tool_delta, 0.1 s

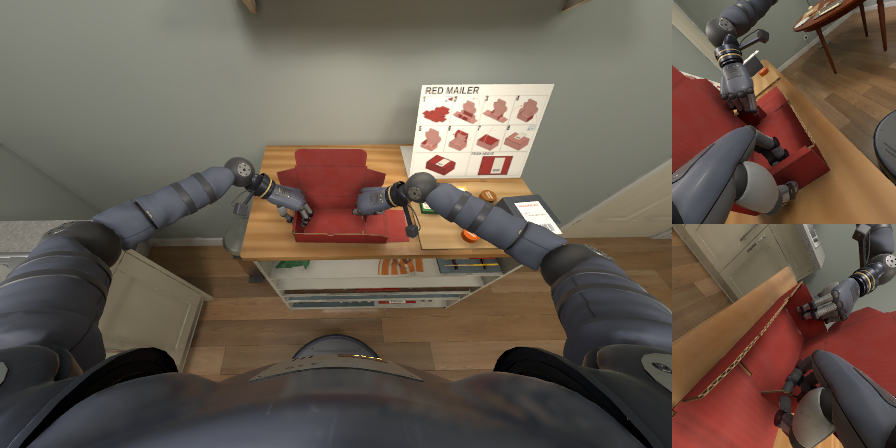R 97 585 421, 0 93 37, -100 0 0, 0, tips 18 42 106, 19 56 107, 6 45 63, -10 43 56, -22 42 51. L -117 579 385, 10 99 -5, -99 10 2, 14, tips 16 -33 124, 23 -62 124, 7 -62 123, -10 -43 53, -22 -42 51. Base. Head 0 57. Camera 1496, 0 84 55, 100 0 0

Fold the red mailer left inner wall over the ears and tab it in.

R499499505500501500500t506523480i505480486r500500500l500500500 L499504513493504498486t505461479i498516494m499514493r499500503l501501501 B500500500
